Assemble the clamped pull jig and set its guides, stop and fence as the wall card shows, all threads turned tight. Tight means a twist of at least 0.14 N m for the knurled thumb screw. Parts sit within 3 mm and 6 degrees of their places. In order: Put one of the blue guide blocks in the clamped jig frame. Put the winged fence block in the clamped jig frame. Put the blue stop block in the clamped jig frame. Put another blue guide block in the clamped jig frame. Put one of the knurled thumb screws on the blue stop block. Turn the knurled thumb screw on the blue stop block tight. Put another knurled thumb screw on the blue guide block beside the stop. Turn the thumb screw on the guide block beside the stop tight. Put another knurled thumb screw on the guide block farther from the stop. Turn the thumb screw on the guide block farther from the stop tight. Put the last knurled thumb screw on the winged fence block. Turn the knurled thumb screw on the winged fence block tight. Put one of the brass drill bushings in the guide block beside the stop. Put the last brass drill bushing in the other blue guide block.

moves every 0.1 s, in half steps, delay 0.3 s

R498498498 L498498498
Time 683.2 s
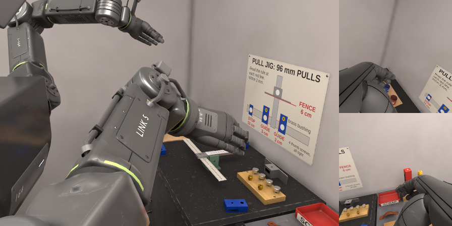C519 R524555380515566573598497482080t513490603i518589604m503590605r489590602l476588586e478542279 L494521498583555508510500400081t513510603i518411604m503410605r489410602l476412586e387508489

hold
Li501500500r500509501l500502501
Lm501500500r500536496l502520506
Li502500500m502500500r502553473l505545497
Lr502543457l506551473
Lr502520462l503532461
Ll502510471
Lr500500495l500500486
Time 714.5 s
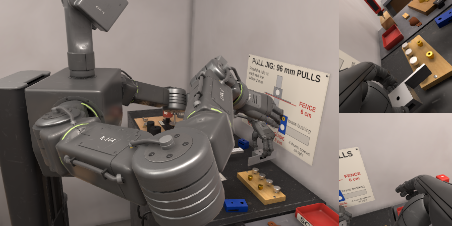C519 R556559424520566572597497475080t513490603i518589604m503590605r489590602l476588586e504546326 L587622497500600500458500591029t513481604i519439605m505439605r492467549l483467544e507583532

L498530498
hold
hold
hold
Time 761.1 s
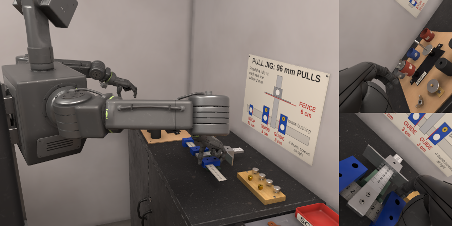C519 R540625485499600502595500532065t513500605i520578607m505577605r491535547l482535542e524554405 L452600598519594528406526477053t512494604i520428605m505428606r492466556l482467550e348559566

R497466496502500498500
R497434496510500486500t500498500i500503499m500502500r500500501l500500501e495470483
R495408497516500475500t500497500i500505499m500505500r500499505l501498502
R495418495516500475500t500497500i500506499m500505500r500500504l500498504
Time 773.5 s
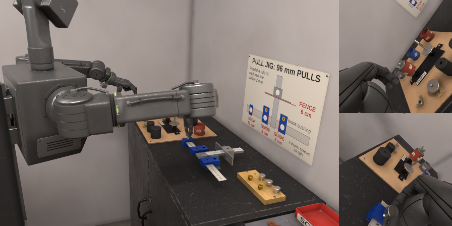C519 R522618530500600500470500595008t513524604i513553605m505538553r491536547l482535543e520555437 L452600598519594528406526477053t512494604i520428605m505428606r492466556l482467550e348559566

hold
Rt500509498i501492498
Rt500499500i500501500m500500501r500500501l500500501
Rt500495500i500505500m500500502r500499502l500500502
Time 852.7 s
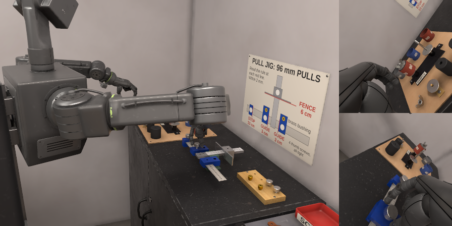C519 R530619507501600500469501595005t500526605i527551605m506537560r492535553l482533548e524552417 L452600598519594528406526477053t512494604i520428605m505428606r492466556l482467550e348559566

Rt509505499i495494497
Rt509506499i494494497
Rt510507498
Rt510508497i494493497
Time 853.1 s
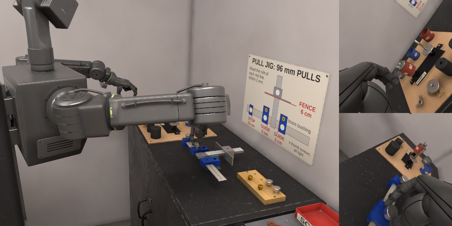C519 R530619507501600500469500595002t503528605i524548605m506537560r492535553l482533548e524552417 L452600598519594528406526477053t512494604i520428605m505428606r492466556l482467550e348559566

Rt510509497i495492497
Rt509510497i495491497
Rt508511497i498491497
Rt503499500i498502500
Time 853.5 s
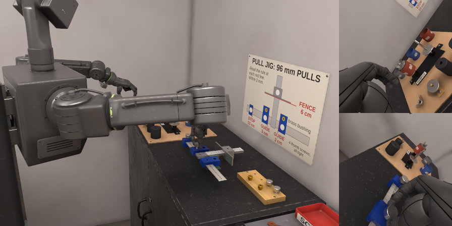C519 R530619508501600500469501595007t507525605i519551605m506537560r492535553l482533548e524552417 L452600598519594528406526477053t512494604i520428605m505428606r492466556l482467550e348559566

Rt502496500i499505500
Rt501496500i499505500
Rt497497500i503503500
Rt491500500i509500500
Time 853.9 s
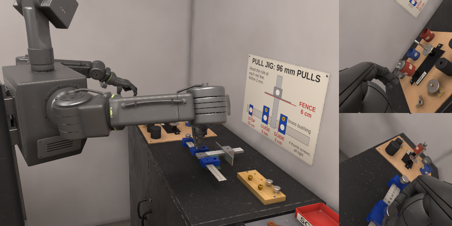C519 R530619507501600500469500595009t514523605i513553605m506537560r492535553l482533548e524552417 L452600598519594528406526477053t512494604i520428605m505428606r492466556l482467550e348559566

Rt486504500i513496500
Rt487506500i512494500
Rt494508499i506493499
Rt502510499i498491498
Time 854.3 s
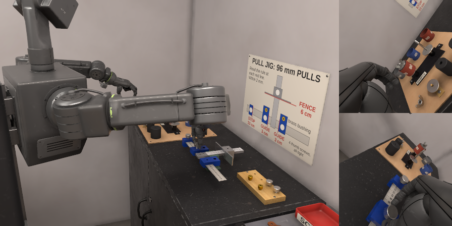C519 R530619507501600500469501595015t511519605i516557605m506537560r492535553l482533548e524552417 L452600598519594528406526477053t512494604i520428605m505428606r492466556l482467550e348559566

Rt508511499i494489498
Rt509507500i494492498
Rt509505500
Rt509505499i495494497
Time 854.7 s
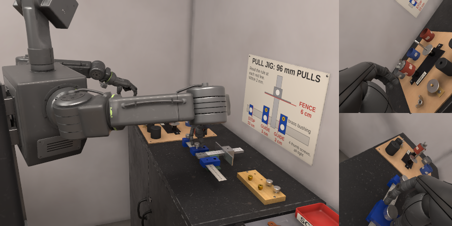C519 R530619507501600500469501595003t500528605i526549605m506537560r492535553l482533548e524552417 L452600598519594528406526477053t512494604i520428605m505428606r492466556l482467550e348559566

Rt509506498i495494497
Rt510507498i495493497
Rt510507498i495493497
Rt510508498i494492497
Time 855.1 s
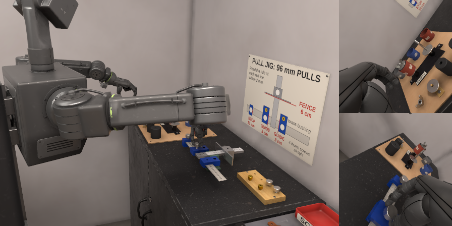C519 R530619508501600500469500595003t503527605i523549605m506537560r492535553l482533548e524552417 L452600598519594528406526477053t512494604i520428605m505428606r492466556l482467550e348559566

Rt510509497
Ri497491497
Rt505500500i498501500
Rt503498500i498504500
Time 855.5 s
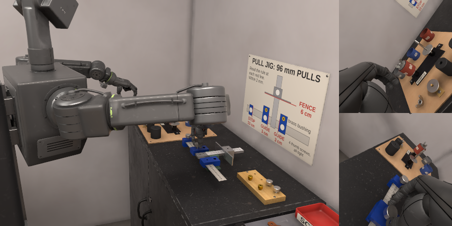C519 R530619508501600500469500595007t508524605i518551605m506537560r492535553l482533548e524552417 L452600598519594528406526477053t512494604i520428605m505428606r492466556l482467550e348559566

Rt502496500i498506500
Rt499497500i500504500
Rt493498500i506502500
Rt488502500i512498500
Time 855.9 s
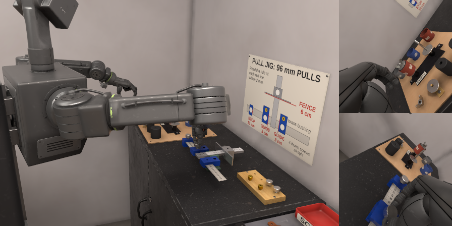C519 R530619507501600500469501595011t514522605i513554606m506537560r492535553l482533548e524552417 L452600598519594528406526477053t512494604i520428605m505428606r492466556l482467550e348559566

Rt486506500i513494500
Rt491508499i508493499
Rt499509499i501492499
Rt506510499i496490498
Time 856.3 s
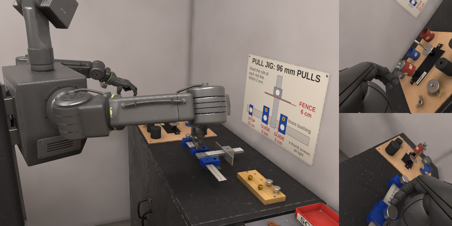C519 R530619507501600500469501595015t508519605i519557606m506537560r492535553l482533548e524552417 L452600598519594528406526477053t512494604i520428605m505428606r492466556l482467550e348559566

Rt509510499i494489498
Rt509506500i495493498
Rt509505499
Ri495494497
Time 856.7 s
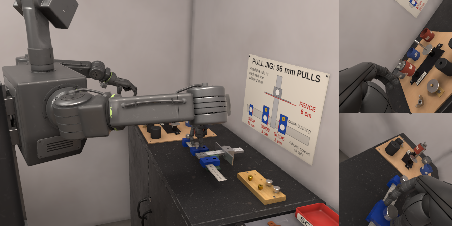C519 R530619507501600500469501595001t501528605i525548605m506537560r492535553l482533548e524552417 L452600598519594528406526477053t512494604i520428605m505428606r492466556l482467550e348559566

Rt509506499
Rt509507498i495493497
Rt510508498i495493497
Rt510508497i495493496
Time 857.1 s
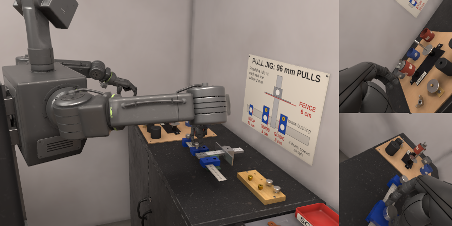C519 R530619508501600500469500595003t504527605i523549605m506537560r492535553l482533548e524552417 L452600598519594528406526477053t512494604i520428605m505428606r492466556l482467550e348559566

hold
Rt508510497i497492497
Rt502499500i498502500
Rt501496500i499505500
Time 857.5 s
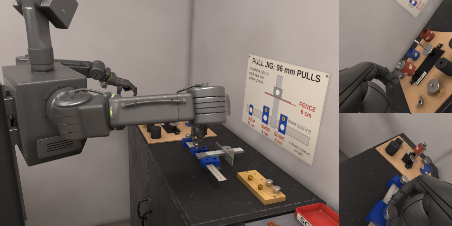C519 R530619508501600500469501595007t508524605i518551605m506537560r492535553l482533548e524552417 L452600598519594528406526477053t512494604i520428605m505428606r492466556l482467550e348559566

Rt500496500i501505500
Rt496498500i504503500
Rt492501500i509499500
Rt489505500i511495500
